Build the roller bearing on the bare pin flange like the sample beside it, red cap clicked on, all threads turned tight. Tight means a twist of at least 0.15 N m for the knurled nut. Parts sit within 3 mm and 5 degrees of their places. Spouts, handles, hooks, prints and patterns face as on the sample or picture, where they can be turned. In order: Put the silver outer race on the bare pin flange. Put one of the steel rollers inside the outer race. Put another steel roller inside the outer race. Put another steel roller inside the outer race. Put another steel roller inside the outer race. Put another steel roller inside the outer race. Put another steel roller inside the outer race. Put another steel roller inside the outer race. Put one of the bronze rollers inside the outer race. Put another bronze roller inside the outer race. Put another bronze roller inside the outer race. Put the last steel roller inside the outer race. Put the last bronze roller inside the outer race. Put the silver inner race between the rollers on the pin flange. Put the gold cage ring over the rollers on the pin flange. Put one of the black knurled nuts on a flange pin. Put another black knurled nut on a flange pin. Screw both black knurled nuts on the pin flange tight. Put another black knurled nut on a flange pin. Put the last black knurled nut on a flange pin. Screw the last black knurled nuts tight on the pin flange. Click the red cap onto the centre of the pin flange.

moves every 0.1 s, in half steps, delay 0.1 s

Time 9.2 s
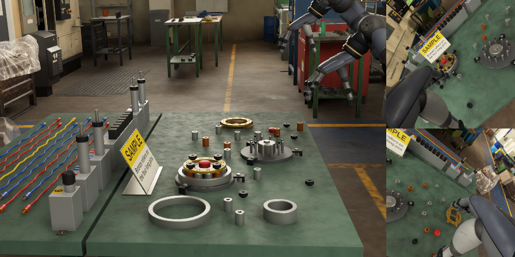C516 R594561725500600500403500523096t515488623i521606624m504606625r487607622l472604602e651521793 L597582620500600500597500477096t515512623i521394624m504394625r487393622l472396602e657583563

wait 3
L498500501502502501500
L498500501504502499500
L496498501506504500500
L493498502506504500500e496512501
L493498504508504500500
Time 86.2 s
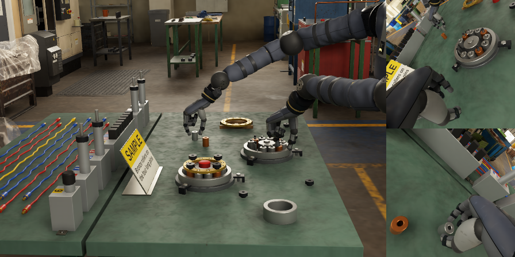C516 R498639735500600500400500497012t515527625i516565626m506544574r490540566l479539560e593557751 L566620629500600500564500423018t515476624i515430626m506457574r490460566l478460559e613564537

Rt500505500i500494500
Rt500503499i500495499
Rt501512497i502488496m500500498r500500498l500500498
Rt501520493i503480492m500500497r500500497
Rt502524492i504478491l501500497
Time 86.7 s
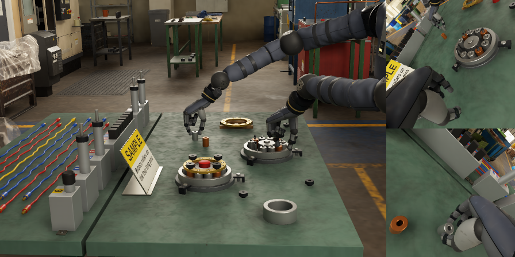C516 R498639735500600500400500497009t515529624i515561625m507544572r490540564l479539558e593557751 L566620629500600500564500423018t515476624i515430626m506457574r490460566l478460559e613564537

R501498498t502524491i504478491m500500497r500500497l501501497
R501488498t502524492m500500497r500500497
R502472499t501517495i502484494m500500497l501501498
R509444492500490500500t500510497i501490497m500500497r500500497l500500498e506462529
R521424479500480500500t501511497m500500497l500500498
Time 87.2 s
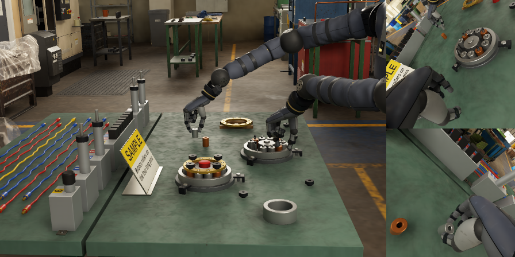C516 R499633734500600500400500494009t515529624i515562625m507544568r490540561l479540555e594553754 L566620629500600500564500423018t515476624i515430626m506457574r490460566l478460559e613564537

R542430454500476500500t501513496i502487496m500500497r500501497l500500498
R561454432500474500500t501516496i502485495m500500497l500501498
R570476422500474500500t502518495i503483494m500500497r500501498
R571490418498476499500t502520494i504480493r500501498
R573498417499476498500t502522493i504478492m500501498l500501499e511494513
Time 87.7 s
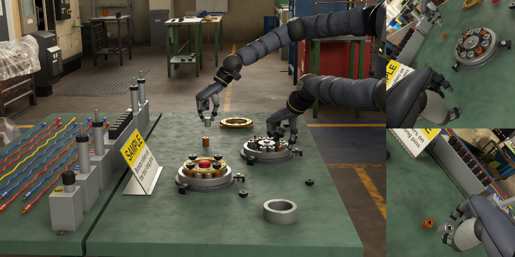C516 R516621714499600500405499469009t515529624i517562626m507544564r490541557l479541552e601546765 L566620629500600500564500423018t515476624i515430626m506457574r490460566l478460559e613564537

R573500417501474498500t502523492i503477491r499501499e506492508
R573500417500474500500r499501499
R573500419498476499500r499502499
R573500419499476498500
R571500418501474498500
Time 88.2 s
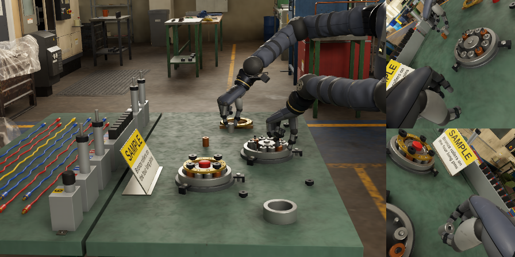C516 R537621692500600501415500447009t515529624i515561625m507545563r490543556l478542551e602546766 L566620629500600500564500423018t515476624i515430626m506457574r490460566l478460559e613564537

R568500422500474500500e489502488
R559500431498476499500
R534500460498486499500
R512500489
hold
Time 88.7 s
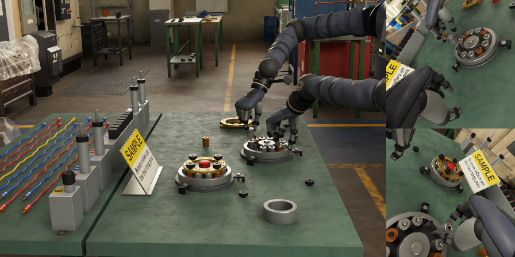C516 R547622680500600500423500436009t515529624i515562625m507545563r490543556l478542551e600547763 L566620629500600500564500423018t515476624i515430626m506457574r490460566l478460559e613564537

hold
hold
hold
R501510498 L493500460t500508500i500493500e517478476
R501522496 L486500419500498500500t500516500i500484500
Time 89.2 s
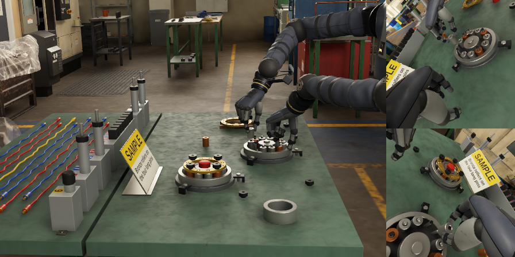C516 R547622680500600500423500436009t515529624i515562625m507545563r490543556l478542551e600547763 L565620626500600500564500423020t515477624i515429626m506457574r490460566l478460559e614562535

R502526494 L481500397t500523500i500477500
R501524496 L481500393t500523501i500477500
R500532500 L481500393t500517500i500484499
R499538502 L480500395t500510499i500491499
R499536502 L478500394500498500500
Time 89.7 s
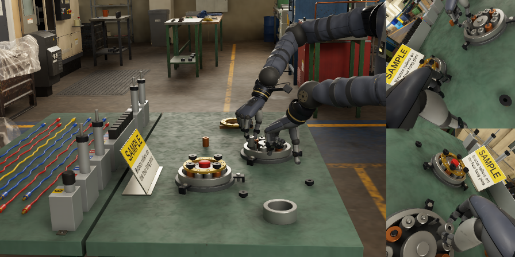C516 R547632680500600500423500436009t515529624i515561625m507545563r490543556l478542551e600552761 L560620594500600500565501424065t515507624i515398625m506456574r490460566l478460559e629553523

R500524500 L479500392
R500512500 L481502393t500501500
L480506395
L481520397
L481536405e507500498
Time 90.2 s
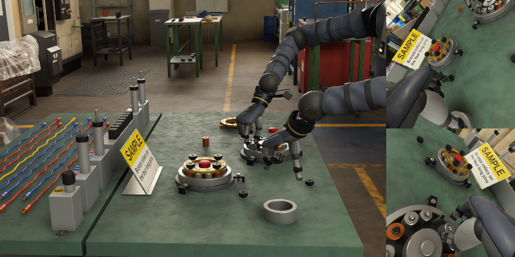C516 R547634679500600500423500436009t515529624i515561625m507545563r490543556l478542551e600554761 L555622568500600501565501424066t515509624i515399625m506456574r490460566l478460559e638550518

L487556430498498499500
L491564458
L497544482
L499514496
hold
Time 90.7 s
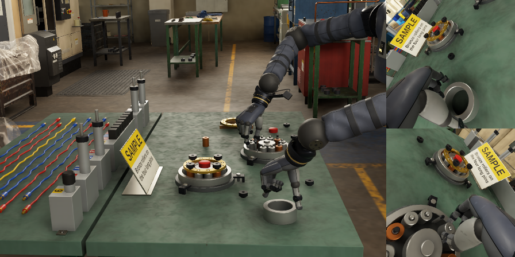C516 R547634679500600500423500436009t515529624i515561625m507545563r490543556l478542551e600554761 L553634557500600500566500425066t515509624i515400625m506456574r490460566l478460559e636553520

hold
hold
R500500500t501518495i503483494 L495512503
R500494500t500506499i501494499 L493522504
R498470499t500499500i500501500 L495522503
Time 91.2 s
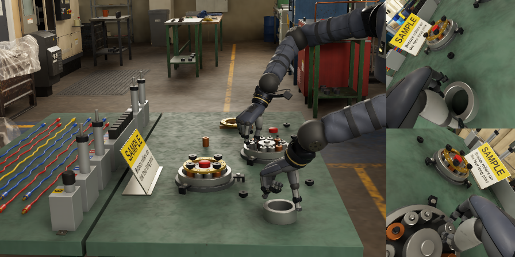C516 R547633680500600500423500436010t515528625i515562626m507545563r490543556l478542551e600554761 L552637557500600500566500425066t515509624i515399625m506456574r490460566l478460559e635555520

R493448504500502500500t500498500i500502500 L498516499
R472452525500510500500t500497499i500503499e501468511
R447468547500520500500t500497500i500504500e500470508
R430484565500526500500t500490500i500512500m500499505r500498504l501498502
R422496571500526500500t500492500m500499506l500499503
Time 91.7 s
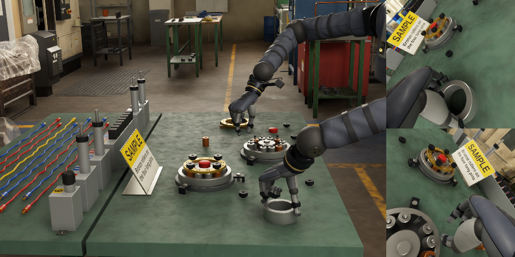C516 R537624689500600500415500447018t515523624i515568626m507545564r490543556l478541551e600547763 L552638557500600500566500425066t515509624i515400625m506456574r490460566l478460559e635556521

R417500572500526500500t500495500m500500506r500498507l501498506 L500500500
R417500572500526500500m499500506r500500504
R422506571502526501500m499500505r500500502l500500502
R424520570502526501500m500499504r500500502l500500502
R438540557500526500500r500500502e481518472
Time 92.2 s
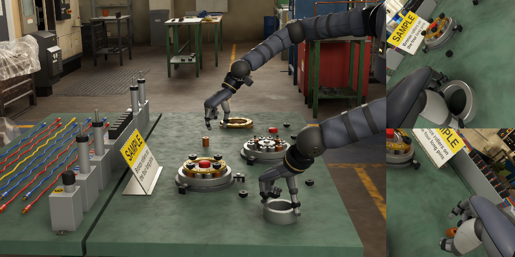C516 R514626709501600500405501469026t515518624i515576626m506544573r490541563l478540557e598549760 L552638557500600500566500425066t515509624i515400625m506456574r490460566l478460559e635556521

R455552541499524502500m500500501
R478536521501514502500r500500502l501500501
R495512505l501500501
hold
Rr500499501
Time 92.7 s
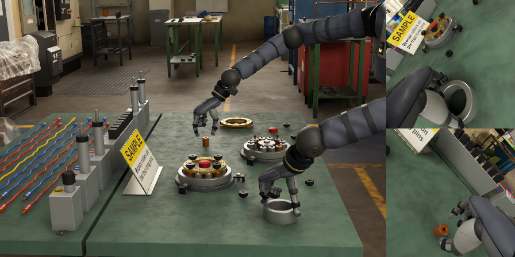C516 R508634714500600500402500480026t515518624i515576626m506544574r490541565l479539559e595552756 L552638557500600500566500425066t515509624i515400625m506456574r490460566l478460559e635556521

R500502500t500504500i500496500 Lt500496500i500502500
R500512500t500505500i500495500 L499502502t500495500i500503500
R500520500t500505500i500495500 L501504502t500495500i500502500
R500522500t500504500i500495500 Lt500499500i500496499
R500518500t499504500i499495500 Lt500484503i500509502m500500499r500500499l501500499
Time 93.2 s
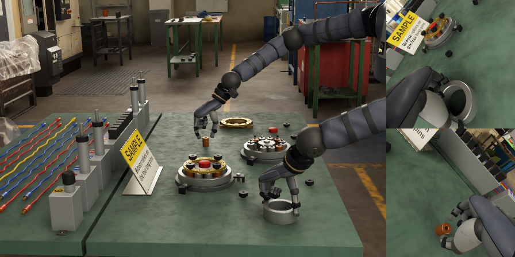C516 R508637714500600500402500480019t515523624i516570626m506544574r490540566l479539559e595554755 L552639557500600500566500425060t515505624i515404627m506456574r490460566l478460559e635556521

R501512498t499504500i499495500 Lt501469502i501525502m500500497r500500497l501500497
Rt500504500i500494500 Lt502458499i502538500
Rt500505500i500494500 L500502500i502537499m500500497r500500497
Rt500505500i500494500 Lt502458498i502535499m500500497r500500497l500500498
Rt501506498i501493498 Li502535499m500500497l500500498
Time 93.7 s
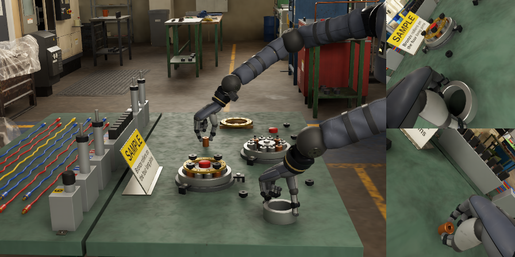C516 R508639714500600500402500480010t515528625i515564626m506544574r490540566l479539559e595555754 L552638557499600500566500425057t515503625i515407627m506456570r490460562l479460556e635556521

Rt502519493i504479492m500500498r500500498l500500498 Li502535499m500500497r500500497l500499498
Rt504532486i507468484m500500497r500500497
Rt504537484i507465482m500500497l501500497 Li502535499m500500497r500499497l500499498
Rt504536484m500500497r500500497
R500498500m500500497r500500497l501501498
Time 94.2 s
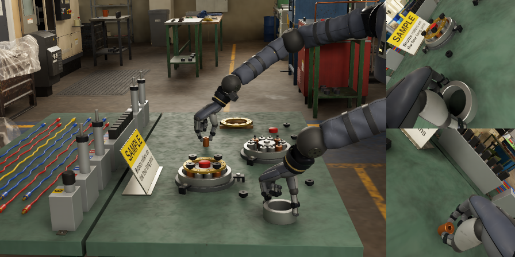C516 R508639714500600500402500480008t515530624i515561625m506544570r490540563l479539556e595555754 L552638557499600500566500425057t515503625i515407627m506456566r490460558l478459553e635556521

R500488500t504533485i506468484m500500497l500500498 Li502535499m500499497r500499498l500499498
R501472498t503526491i504475490m500500497r500500497l500500498
R506448493t503517495i503483494m500500497l500500498 L501500498
R518430482500502500500m500500497r500501497l500501498e506462523 L501494498i502535499r499499499
R538432461t507520493i497480491m500500497r500501497l500501498e508462523 L502478499
